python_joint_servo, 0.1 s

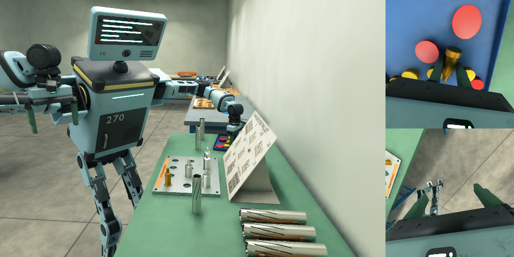R joints 144 80 -86 121 -67 114 -133, 346 -392 317, 1 1 -100, -1 -100 -1, 110. L joints 88 85 -81 97 86 -73 21, 402 549 20, -1 0 -100, 15 -99 0, 31. Torso joints 428. Base. Camera 1167 -651 542, -64 71 -29, 73 68 2
right.servo_j([2.505, 1.389, -1.506, 2.108, -1.174, 1.987, -2.321])
right.gripper.move(0.110)
left.servo_j([1.530, 1.487, -1.412, 1.687, 1.501, -1.281, 0.360])
left.gripper.move(0.031)
torso.move(0.428)
base.move(0.000, 0.000, 0.000)

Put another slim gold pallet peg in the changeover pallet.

left.gripper.move(0.000)
